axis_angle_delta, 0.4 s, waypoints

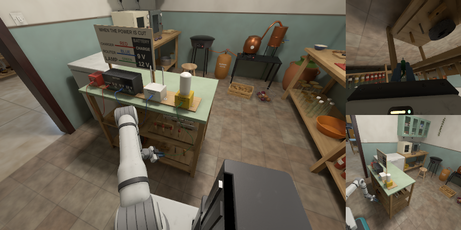R 181 -502 449, -55 -55 -62, 62 -77 13, 12. Base. Head -75 40. Camera -54 68 1369, 20 -74 -64, -97 -26 0

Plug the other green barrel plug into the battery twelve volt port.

position: 7.5 0.9 11.7; rotation: -0.58 -0.61 -0.54 25.9; gripper: 0.0
base: 0.0 0.0 0.0
head: 0.2 0.0
